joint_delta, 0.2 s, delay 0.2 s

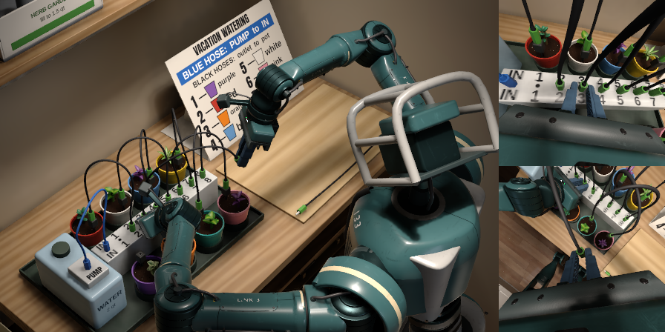R joints 121 27 -93 102 -71 80 33, 436 -25 298, 24 22 -95, 67 -74 0, 14. L joints 91 35 -103 95 -135 46 65, 626 98 106, 71 -24 -66, -31 -95 1, 18. Torso joints 376. Base. Camera -226 1053 1488, 37 -62 -69, -86 -52 1

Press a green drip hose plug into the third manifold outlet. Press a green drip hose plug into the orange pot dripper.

R500500500500500500500486 L501500500500503502497511 B500500500
